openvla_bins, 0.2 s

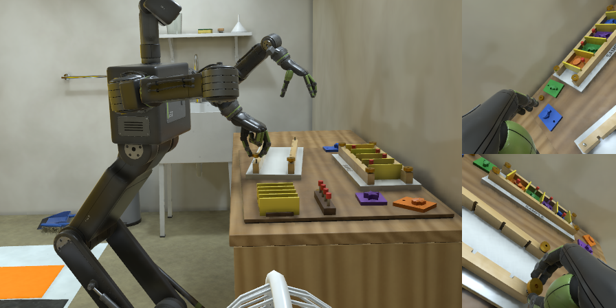R 79 -4 1695, 7 97 22, 99 -4 -16, 19, tips 14 30 124, 24 64 125, 6 63 126, -10 43 56, -22 42 51. L 256 -229 2045, 2 98 21, -96 -3 28, 96, tips 15 12 123, 21 -106 124, 4 -106 125, -13 -107 122, -28 -104 102. Base. Camera 445, -3 -98 -21

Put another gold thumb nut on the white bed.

128 131 130 127 128 128 10 128 128 128 128 128 128 128 128 128 128 128 128 128 128 128 128 128 128 128 128 128 255 128 128 128 128 128 128 128 128 128 128 128 128 128 128 128 128 128 128
